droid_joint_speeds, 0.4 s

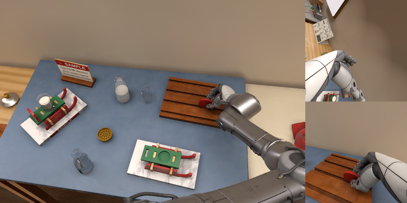R joints 18 71 -51 85 55 -12 61, 612 -532 60, 17 44 -88, 94 -34 1, 14, tips 16 34 134, 26 64 136, 7 64 135, -11 43 71. L joints 25 71 28 116 -101 76 -67, 551 347 654, 58 -80 -17, -72 -60 35, 104, tips 9 10 133, 25 -112 135, 6 -113 135, -11 -113 131. Torso joints 908. Camera 28 -282 996, 55 -2 -83, -11 -99 -5

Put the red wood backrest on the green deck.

[0.00, 0.00, 0.00, 0.00, 0.00, 0.00, 0.00, 0.99, 0.004, 0.011, 0.000, 0.000, -0.015, 0.000, 0.000, -0.015, 0.000, 0.000, 0.000, 0.000, 0.00, 0.00, 0.00, 0.00, 0.00, 0.00, 0.00, 0.00, 0.000, 0.000, 0.000, 0.000, 0.000, 0.000, 0.000, 0.000, 0.000, 0.000, 0.000, 0.000, 0.000]
